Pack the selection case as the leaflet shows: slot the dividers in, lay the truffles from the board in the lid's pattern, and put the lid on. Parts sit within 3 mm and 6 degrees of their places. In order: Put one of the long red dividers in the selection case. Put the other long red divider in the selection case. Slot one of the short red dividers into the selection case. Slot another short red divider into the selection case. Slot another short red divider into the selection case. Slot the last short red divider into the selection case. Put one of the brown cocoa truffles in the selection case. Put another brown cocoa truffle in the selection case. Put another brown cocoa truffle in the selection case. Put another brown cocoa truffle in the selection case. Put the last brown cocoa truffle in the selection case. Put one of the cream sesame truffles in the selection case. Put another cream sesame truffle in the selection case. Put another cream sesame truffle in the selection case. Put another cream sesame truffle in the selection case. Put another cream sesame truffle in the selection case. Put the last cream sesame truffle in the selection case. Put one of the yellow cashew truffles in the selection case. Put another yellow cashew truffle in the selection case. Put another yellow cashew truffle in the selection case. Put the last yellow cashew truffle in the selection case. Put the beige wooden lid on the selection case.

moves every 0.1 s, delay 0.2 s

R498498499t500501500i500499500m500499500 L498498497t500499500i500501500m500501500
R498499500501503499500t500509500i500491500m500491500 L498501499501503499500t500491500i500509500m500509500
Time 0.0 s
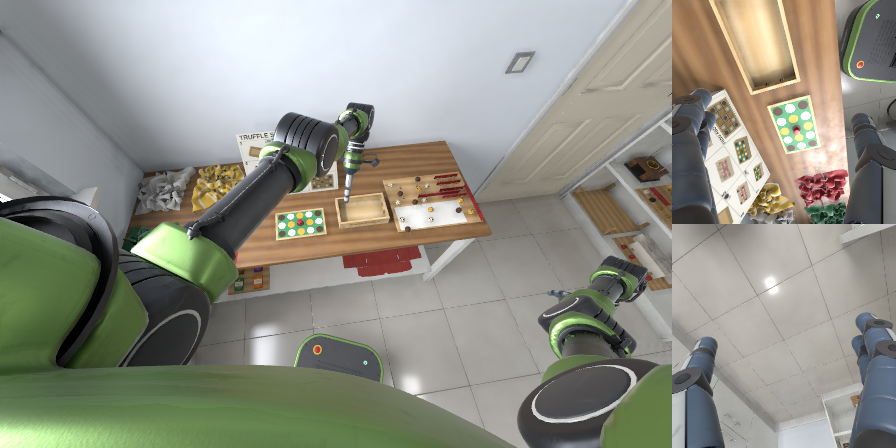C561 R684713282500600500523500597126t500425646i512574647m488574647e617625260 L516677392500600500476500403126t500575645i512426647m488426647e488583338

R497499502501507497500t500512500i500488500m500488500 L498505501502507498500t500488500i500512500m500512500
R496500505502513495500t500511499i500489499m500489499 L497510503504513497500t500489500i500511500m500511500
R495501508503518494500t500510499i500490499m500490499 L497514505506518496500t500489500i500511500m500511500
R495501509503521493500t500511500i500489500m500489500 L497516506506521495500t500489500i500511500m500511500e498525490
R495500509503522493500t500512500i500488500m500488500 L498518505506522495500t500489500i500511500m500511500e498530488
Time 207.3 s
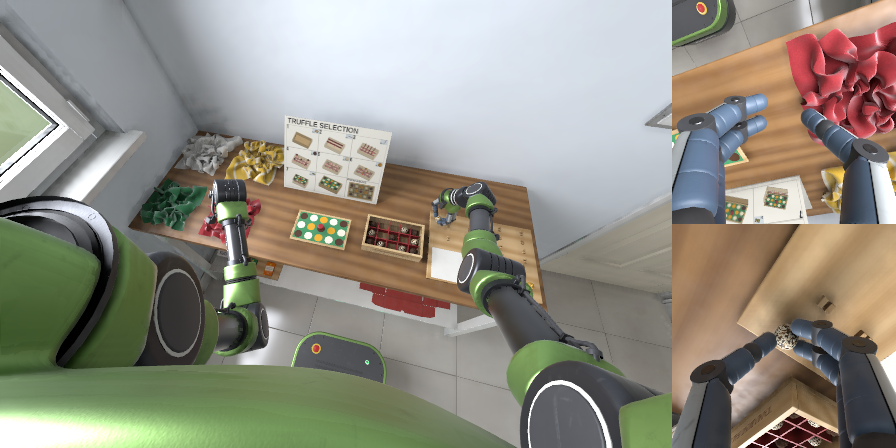C561 R607714378500600500550500413014t500485645i512515647m488516647e583628287 L417689359500600500419500559032t500525645i512476646m488476647e449653265

R456476492499488500500
R444489491499485499500
R438495491499483499500
R436499490499483500500
R436499490499482500500
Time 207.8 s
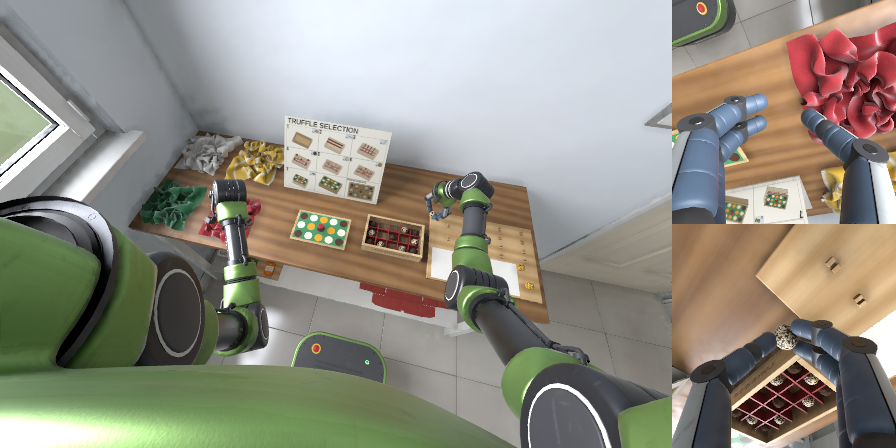C561 R594702376501600500560499420014t500485645i512515647m488516647e576636281 L417689359500600500419500559032t500525645i512476646m488476647e449653266

R437499490499482500500
R437499489499482500500
R440500490499483500500
R444502491499485499500
R457506493499489500500
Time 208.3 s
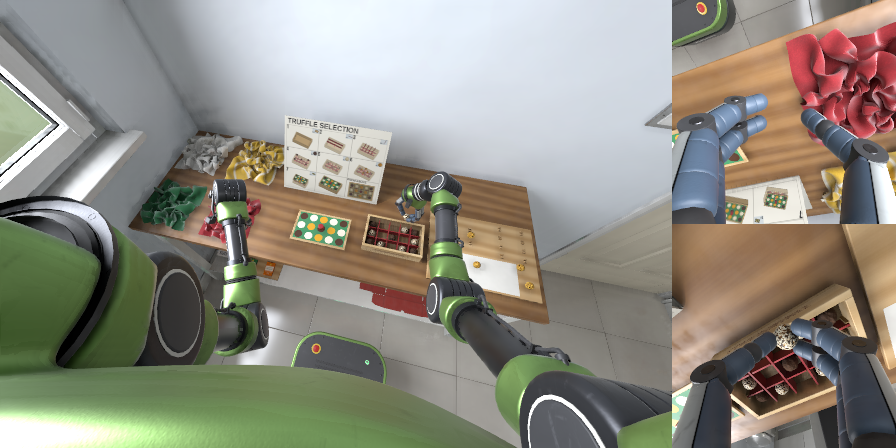C561 R568702372502600499578498438014t500485645i512515647m488516647e566640277 L417689359500600500419500559032t500525645i512476646m488476647e449653265

R471508495500492500500
R485507497
hold
hold
hold
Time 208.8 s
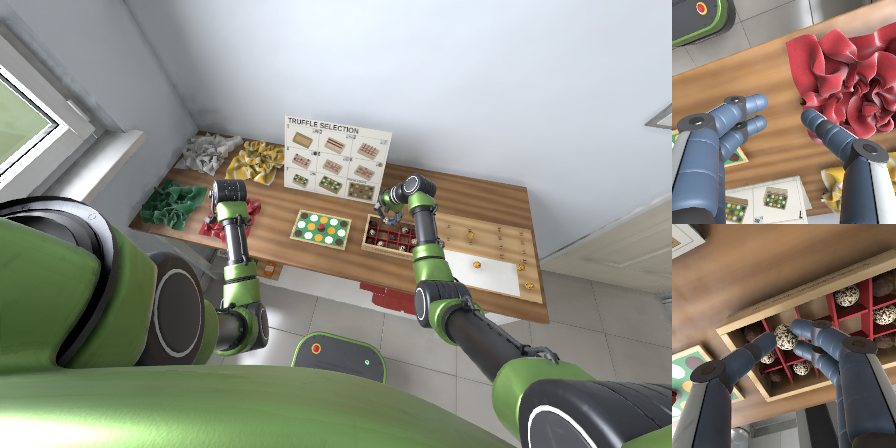C561 R551704370503600498587496451014t500485645i512515647m488516647e561640276 L418689359500600500419500559032t500525645i512476646m488476647e449653265

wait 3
R501499499
hold
hold
R501507499
R501514499
R501518498
R501516498t500505499i500495498m500494498
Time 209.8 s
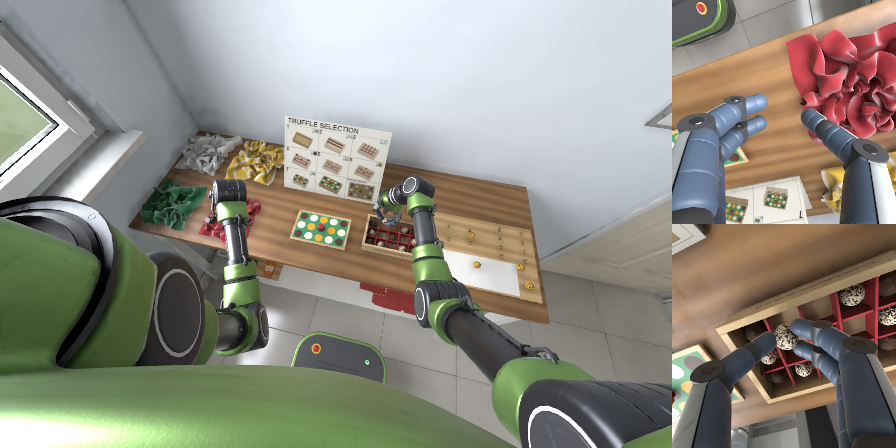C561 R550706370503600499587497451014t500485645i512515647m488516647e561640276 L417689359500600500419500559032t500525645i512476646m488476647e449653266

R500511498t500502499i500498499m500498499
Rt500499500i500501500m500501500
Rt500498500i500502500m500502500
Rt500497500i500503500m500503500
hold
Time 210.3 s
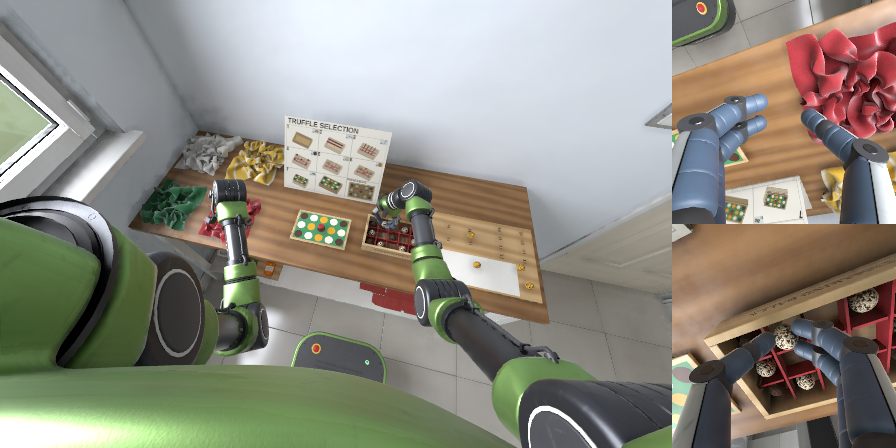C561 R550711370503600499587497451016t500483645i512516647m488517647e561640277 L417689359500600500419500559032t500525645i512476646m488476647e449653265

Ri500503500
Rt500499500
Rt500499500
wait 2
R501491499t500499500
R504482498t500495500i500504500m500504500
